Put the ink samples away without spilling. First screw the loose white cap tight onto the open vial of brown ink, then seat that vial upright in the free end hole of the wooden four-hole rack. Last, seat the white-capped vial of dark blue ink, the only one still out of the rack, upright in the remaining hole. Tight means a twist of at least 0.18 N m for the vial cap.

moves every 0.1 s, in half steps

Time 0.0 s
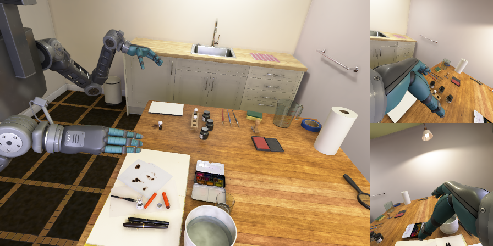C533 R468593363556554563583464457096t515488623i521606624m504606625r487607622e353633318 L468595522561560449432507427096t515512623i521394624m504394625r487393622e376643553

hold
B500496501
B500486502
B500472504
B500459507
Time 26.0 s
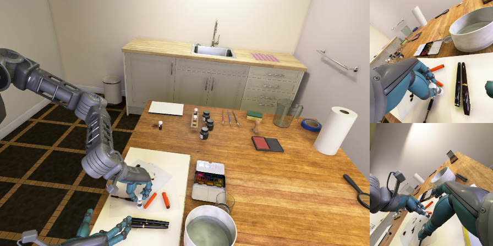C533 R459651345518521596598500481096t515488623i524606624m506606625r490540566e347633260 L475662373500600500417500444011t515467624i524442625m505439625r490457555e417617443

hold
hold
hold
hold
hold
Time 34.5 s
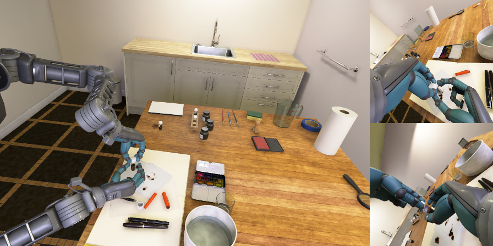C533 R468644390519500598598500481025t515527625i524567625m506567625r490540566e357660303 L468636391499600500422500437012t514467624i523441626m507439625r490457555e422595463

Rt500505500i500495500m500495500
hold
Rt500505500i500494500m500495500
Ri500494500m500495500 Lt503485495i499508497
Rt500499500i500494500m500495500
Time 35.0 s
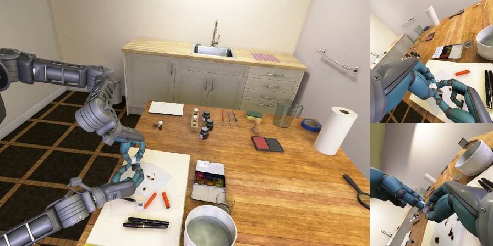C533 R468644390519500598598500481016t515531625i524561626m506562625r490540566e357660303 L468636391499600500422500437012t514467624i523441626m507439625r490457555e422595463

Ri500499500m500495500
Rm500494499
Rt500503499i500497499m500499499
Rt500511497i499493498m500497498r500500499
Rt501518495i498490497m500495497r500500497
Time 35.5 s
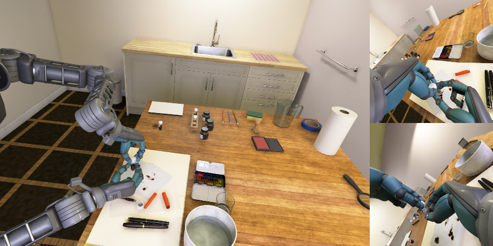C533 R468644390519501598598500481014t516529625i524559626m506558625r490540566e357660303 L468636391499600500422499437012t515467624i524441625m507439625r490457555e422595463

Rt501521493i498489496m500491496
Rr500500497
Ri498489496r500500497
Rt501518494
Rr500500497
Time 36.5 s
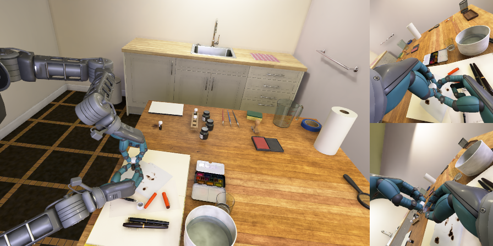C533 R468644390519500598598500481011t515532624i524558626m507558625r490541557e357659303 L468636391499600500403500476012t515467624i523441625m507439625r490457555e420589474

L500500500500598500500
L501500502498596501500
Rr500501499 L501500502498596501500
L501500502498596501500
L503498501497594499500
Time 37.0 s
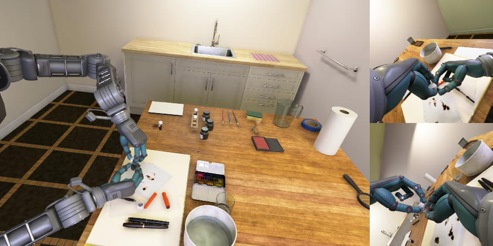C533 R468644390519501598598500481011t516532624i524558626m507558625r490543556e357659303 L467636391499600501419499559012t515467624i524441625m507439625r490457555e412591490

L503498501497590499500
L503500501498588501500
L504500499500588500500
L504498499500590500500
L502500499500594500500e527514446
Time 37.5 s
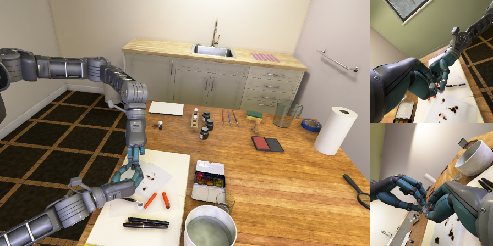C533 R468644390519500598598500481011t516532624i524558626m507557625r490543556e357659303 L468636392501600501486499599012t516467624i524441625m507439625r490457555e413594487

L502500499500598500500
L502500499500598500500
L501498497501574502500
L499498498501536502500
hold
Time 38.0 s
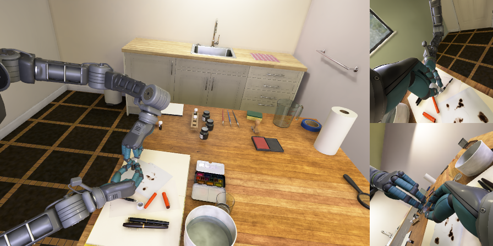C533 R468644390519500598598500481011t517532624i524559626m507557625r490543556e357659303 L468636391501600500551500586012t516467624i524440626m507439625r490457555e420596472

hold
Rt500517494m499492496
Rt500508498i499494498m499496498
Rt500499500i500501500m500501500
Rt500498500i500502500m500502500
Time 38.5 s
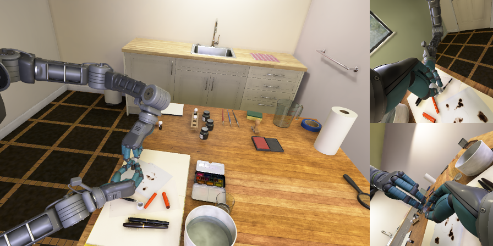C533 R468644390519500598598500481012t517531624i524559626m506558625r490543556e357659303 L468636391501600500552500586012t516467624i524440626m507439625r490457555e420596472

Rt500496500i500504500m501504500 Lt500486495
Rt499489499i500512499m500513499r500499503
Rt499492500i500513499r500498506
Rt499496500i500508499m500508500r500497507
Ri500501500m500502500r500499506
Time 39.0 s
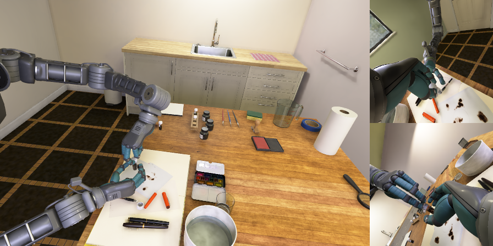C533 R468644390519501598598500481036t516522624i524573625m507572625r490541561e357659303 L468636391500600500551500586012t515467624i524441625m507439625r490457555e420596472

Rr500500504
hold
Rr500500502 L500500500500472500500e491496529
L500500500500430500500
L499500503500404500500
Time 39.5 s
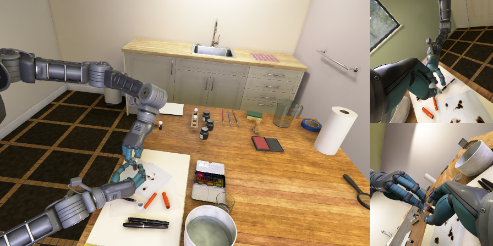C533 R468644390519501598598500481034t516522624i524572625m507572625r490540566e357659303 L468636391500600501539499592012t515467624i524441625m507439625r490457555e418595477

L496500501498400501500e466488576
L497500499498404501500
L500498500498408501500
L498500501498412501500
L497500499498414501500e494496508
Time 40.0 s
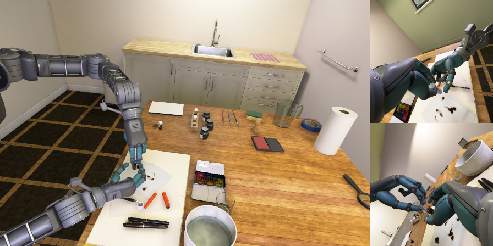C533 R468644390519500598598500481034t516522624i524572625m507572625r490540566e357660303 L468636392500600501449499586012t515467624i524441625m507439625r490457555e411591491

L499500498501412502500
L501500497501408502500
L501500497500400500500
L499500498500392500500e532496442
R501500502 L501500497500388500500t502486496i499508498m499507497
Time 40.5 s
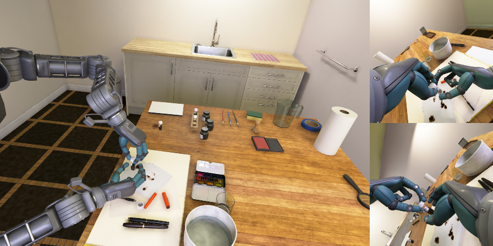C533 R468644390519500598598500481034t516522624i524572625m507572625r490540566e357659303 L467636391499600500404499528012t515467624i524441625m507439625r490457555e415591484

R501500504 L504500499500388500500
L502500499500388500500e533502403
L499500498503402501500e528480411
L499498498503442501500
L500498500503478501500
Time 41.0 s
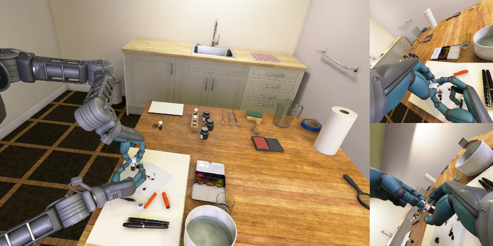C533 R468644390519501598598500481034t516522624i524572625m507572625r490540566e357660304 L468636391500600499420499440012t516467624i524441626m506439625r490457555e423589464

L499500503
hold
Rt499504500i500495500m500496500
hold
Rt500504500i500495500m500496500
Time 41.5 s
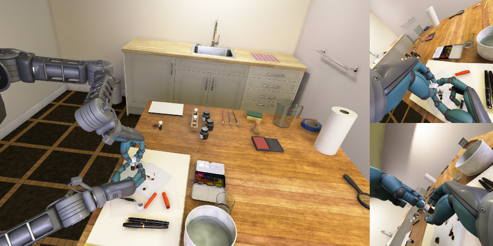C533 R468644391519500598598500481028t515525624i524568625m507569625r490540566e357660304 L468635391500600500422500437012t516467624i524441626m506439625r490457555e423589463

Rt500504500i500495500m500496500
Rt500504500i500495500m500496500
Rt500504500i500495500m500496500
Rt500504500i500495500m500496500
Rt500504500i500495500m500496500
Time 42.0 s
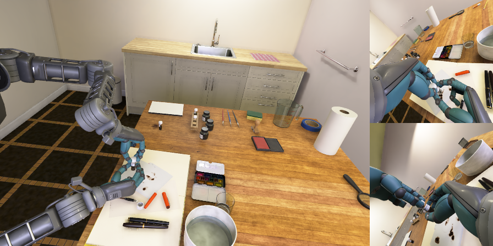C533 R468644391519500598598500481017t515530624i524561625m507563625r490540566e357660304 L468635391499600500422500437012t516467624i524441626m506439625r490457555e423589463

Rt500499500m500496500
Ri499500500m500496501
Rm500496500 Lt500487496
Rm500495500
Rt500504499i500497499m500499499
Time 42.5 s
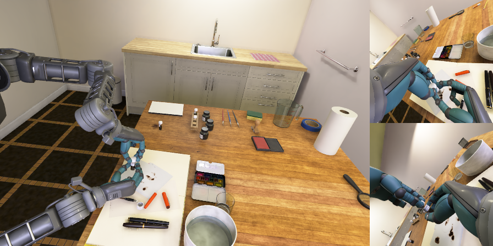C533 R468644390519501598598500481015t515528625i523560626m507557626r490540566e357660304 L468635391499600500422500437012t515467624i524441626m506439625r490457555e423589463

Rt501511497i499494498m499497498r500500498
Rt501518495i499491497m499494496r500500497
Rt501520494i498490497m499491496
Rt501518494r500500497
Rr500500497
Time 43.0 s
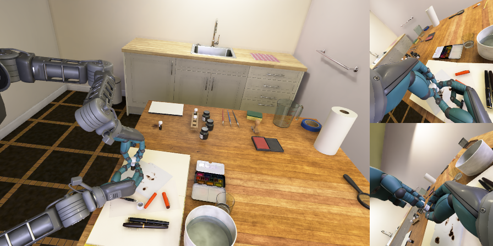C533 R468644391519500598598500481011t515531624i523558626m506557625r490540563e357660304 L468635391499600500422499437012t515467624i524441626m506439625r490457555e423589463

hold
Rr500500497
hold
Rt502523492i498487495m500488494r500501497 Lt502481494i498510496m500510496r500500501
Rt504532486i497483492m499484491 Lt503471488i497516493m500515493
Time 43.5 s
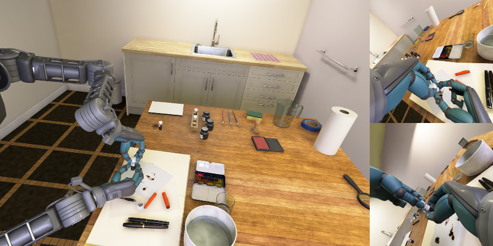C533 R468644391519500598598500481011t515531624i523558626m506557625r490541559e357660304 L468635391499600500422499437011t515467624i524441626m506439625r490457555e423589463

Rt504533485i497482492r500501498 L500500500500508500500t504467485i496517492m499517491e499486509
Rt504534485m499483491r500501498 L500500500500528500500t504467485i496517493e496466529
L500500500500548500500
L501500502500558500500
L498498501500560500500i495518492m502517491
